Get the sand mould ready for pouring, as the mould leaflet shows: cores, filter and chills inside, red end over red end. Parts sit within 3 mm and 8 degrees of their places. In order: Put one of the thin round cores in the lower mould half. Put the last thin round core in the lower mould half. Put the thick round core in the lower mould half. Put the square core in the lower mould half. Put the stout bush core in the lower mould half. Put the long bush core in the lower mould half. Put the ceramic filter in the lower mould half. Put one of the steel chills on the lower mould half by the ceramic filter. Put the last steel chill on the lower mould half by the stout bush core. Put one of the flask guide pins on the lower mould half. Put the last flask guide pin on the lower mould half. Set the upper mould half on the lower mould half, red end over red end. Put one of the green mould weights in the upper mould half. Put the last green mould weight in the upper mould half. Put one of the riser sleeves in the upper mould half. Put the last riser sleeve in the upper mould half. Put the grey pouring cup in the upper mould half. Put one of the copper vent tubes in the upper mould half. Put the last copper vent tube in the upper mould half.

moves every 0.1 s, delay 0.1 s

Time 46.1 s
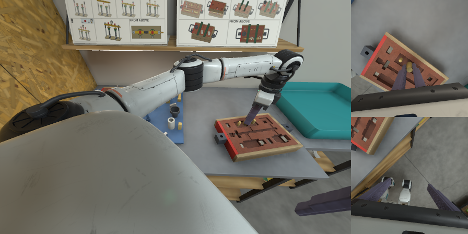C545 R576579243500600500561500421128e610522177 L586602342501600500558499581020e510541333 E552546

L499496501
hold
hold
hold
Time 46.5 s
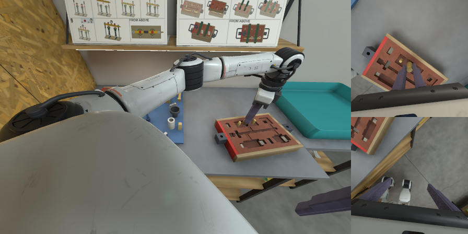C545 R576578243500600500561500421128e610522177 L585601342500600500558500582020e510540332 E552546

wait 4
L500501499
L500502499
L500504500
L500505500
L500505500
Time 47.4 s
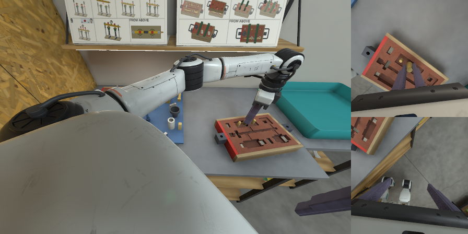C545 R576579243500600500561500421128e610522177 L585602342500600500558500582020e510541332 E552546

L500506500
L500508500
L500510500
L500501501
hold
L500501500
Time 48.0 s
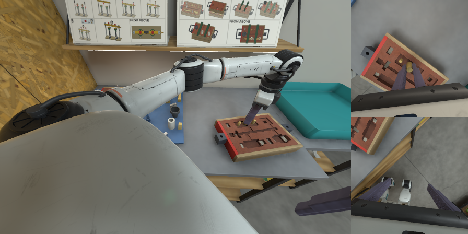C545 R577579244500600500561500421128e610522177 L585602342500600501558499581020e511541332 E552546

hold
hold
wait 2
L499502500
L499505500
